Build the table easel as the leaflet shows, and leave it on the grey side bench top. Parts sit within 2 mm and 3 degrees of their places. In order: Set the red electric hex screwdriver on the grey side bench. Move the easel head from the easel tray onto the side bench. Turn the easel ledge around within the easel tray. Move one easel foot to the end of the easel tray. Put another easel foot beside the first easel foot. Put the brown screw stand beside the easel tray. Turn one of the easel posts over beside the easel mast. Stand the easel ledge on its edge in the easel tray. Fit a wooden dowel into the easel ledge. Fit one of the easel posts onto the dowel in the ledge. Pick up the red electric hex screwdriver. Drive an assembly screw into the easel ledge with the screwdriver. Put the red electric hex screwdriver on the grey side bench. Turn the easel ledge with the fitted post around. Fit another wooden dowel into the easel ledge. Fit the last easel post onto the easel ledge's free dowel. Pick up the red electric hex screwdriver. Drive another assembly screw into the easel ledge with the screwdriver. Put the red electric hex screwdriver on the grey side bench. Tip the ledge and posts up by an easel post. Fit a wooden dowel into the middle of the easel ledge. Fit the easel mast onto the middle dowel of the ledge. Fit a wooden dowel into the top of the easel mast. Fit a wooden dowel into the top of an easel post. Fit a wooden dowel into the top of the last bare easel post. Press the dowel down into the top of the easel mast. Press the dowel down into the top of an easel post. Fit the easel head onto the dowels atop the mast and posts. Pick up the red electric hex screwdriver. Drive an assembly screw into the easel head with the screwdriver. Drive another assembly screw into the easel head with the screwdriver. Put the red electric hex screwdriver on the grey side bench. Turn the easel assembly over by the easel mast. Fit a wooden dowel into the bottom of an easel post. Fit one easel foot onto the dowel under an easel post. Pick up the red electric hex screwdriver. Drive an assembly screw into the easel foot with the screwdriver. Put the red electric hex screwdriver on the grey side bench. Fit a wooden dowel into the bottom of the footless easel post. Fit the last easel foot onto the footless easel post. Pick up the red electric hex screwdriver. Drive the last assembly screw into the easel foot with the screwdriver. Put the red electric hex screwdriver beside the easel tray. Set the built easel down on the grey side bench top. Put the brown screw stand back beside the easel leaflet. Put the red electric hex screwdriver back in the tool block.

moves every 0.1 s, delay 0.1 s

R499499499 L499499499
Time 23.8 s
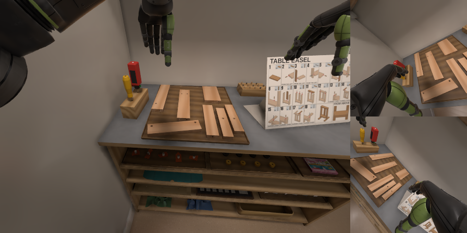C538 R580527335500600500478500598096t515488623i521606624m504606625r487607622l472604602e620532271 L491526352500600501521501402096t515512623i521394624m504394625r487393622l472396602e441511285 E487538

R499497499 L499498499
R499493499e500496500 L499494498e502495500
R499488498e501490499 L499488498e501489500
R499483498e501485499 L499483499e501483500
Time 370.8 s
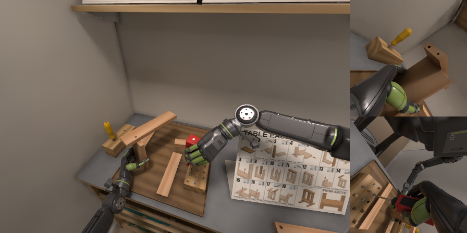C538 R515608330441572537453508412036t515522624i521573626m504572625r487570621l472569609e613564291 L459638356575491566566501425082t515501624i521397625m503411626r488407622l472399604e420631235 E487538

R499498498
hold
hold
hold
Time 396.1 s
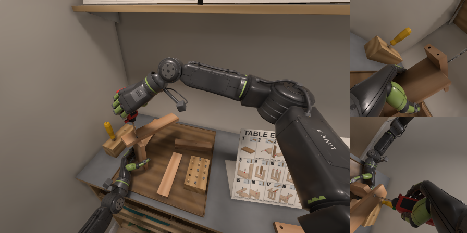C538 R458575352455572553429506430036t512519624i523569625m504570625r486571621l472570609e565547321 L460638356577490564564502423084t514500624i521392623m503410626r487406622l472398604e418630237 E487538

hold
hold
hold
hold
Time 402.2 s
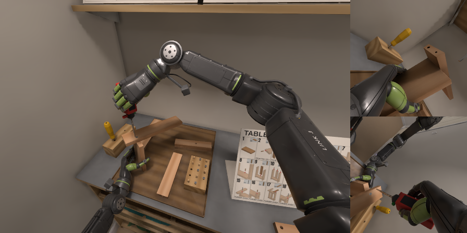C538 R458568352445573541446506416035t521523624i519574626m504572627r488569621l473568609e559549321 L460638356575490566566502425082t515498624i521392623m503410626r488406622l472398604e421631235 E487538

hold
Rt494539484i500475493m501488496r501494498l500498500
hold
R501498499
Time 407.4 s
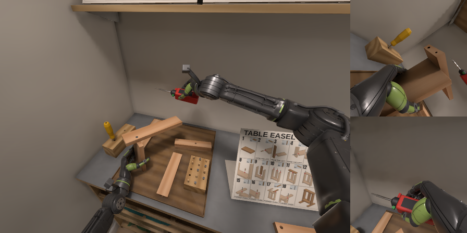C538 R508581396442573537538483591036t513520624i521571625m505572626r487572622l473571609e589561312 L460637356575491566566502425083t515499624i521392623m503410626r488406622l472398604e420631235 E487538

R511526508492512509500
R510532508493511509500e497513500
R509540506494509507500t502541483m500488495r500495499l500497500e496516500
R506547504496507504500e495521499
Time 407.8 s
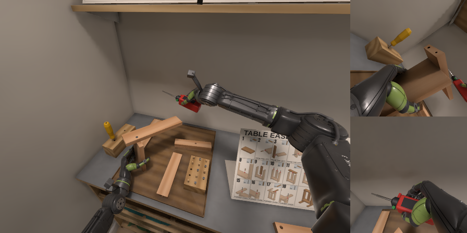C538 R512596400439569539553499585036t513521624i521571625m505572626r487572621l473571609e588568311 L460638356575491566566502425083t515499624i521392623m503410626r488406622l472398604e420631235 E487538

R503552500498504502500e495523498
R501552499
R500553498t503541484
R500552498
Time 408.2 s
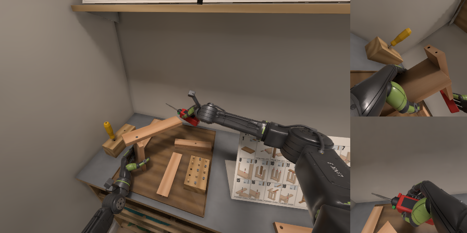C538 R513620401439568540556502583036t513521624i521571625m504572626r487572621l472571609e586579310 L460637356575491566566502425083t515499624i521392623m503410626r488406622l472398604e420631235 E487538

R500549498e489523497
R499545498e488520497
R499536498e488517498
R500528498
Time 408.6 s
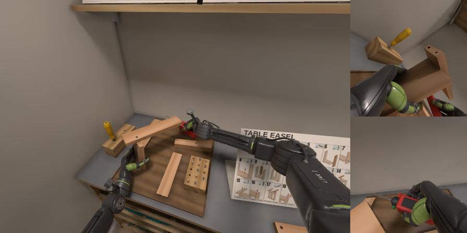C538 R513641401439568540556502582036t514521624i521572625m504572626r487572621l472571609e581589308 L460638356575491566566502425083t515499624i521392623m503410626r488406622l472398604e421631235 E487538

R501521498 Li499527506m502514497
R501516498
R500509499
R501506499
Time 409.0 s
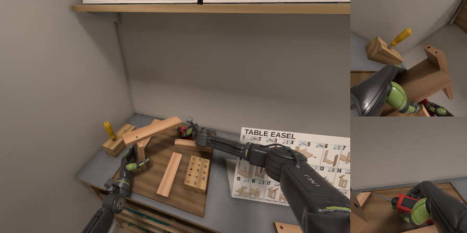C538 R513649401439568540557502582036t515521624i521572625m504572626r487572621l473571609e579593308 L460638356575490566566502425083t515499624i521392623m503410626r488406622l472398604e421631235 E487538

R501503498
hold
R500500498500500500500
R500499499
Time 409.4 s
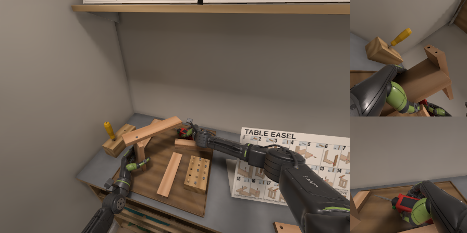C538 R513650401439569540556502582036t515521624i521572626m504572626r487572621l473571609e578593307 L460638356575490566566502425083t515499624i521392623m503410626r488406622l472398604e421631235 E487538

hold
hold
hold
hold
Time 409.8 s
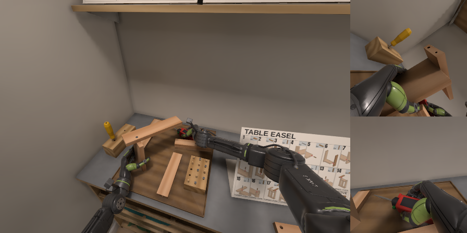C538 R513650401439569540557502582036t515521624i521572626m504572625r487572621l473571609e578593308 L460638356575490566566502425083t515499624i521392623m503410626r488406622l472398604e421631235 E487538

hold
hold
Rt502541484i500480495l499497500
hold
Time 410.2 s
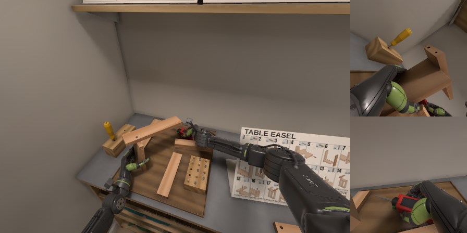C538 R513650401439569540557502582036t516521624i521572626m504572625r487572621l473571609e578593308 L460638356575490566566502425083t515499624i521392623m503410626r488406622l472398604e421631235 E487538

hold
hold
hold
hold
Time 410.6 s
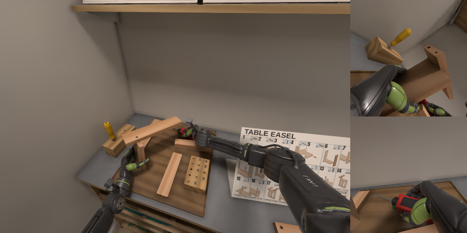C538 R513650401439569540556502583036t516522624i521572626m504572626r487572621l473571609e578593308 L460638356575490566566502425083t515499624i521392623m503410626r488406622l472398604e421631235 E487538

hold
Lt500446491i498528506r501508500l498509504
hold
hold
